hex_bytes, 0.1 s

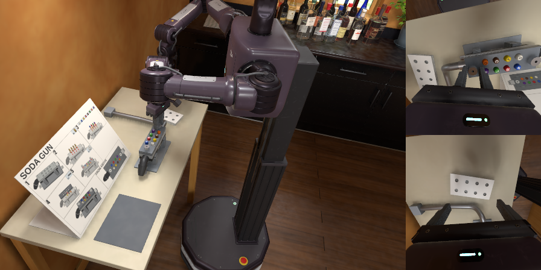R -107 795 1207, 0 100 0, 97 0 -23, 110. L -121 831 1005, 0 100 0, -47 0 -88, 27. Base. Camera 1812, 6 66 75, 100 -9 0

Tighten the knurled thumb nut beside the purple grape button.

800800800800800800009800800800800800800FFF800800800
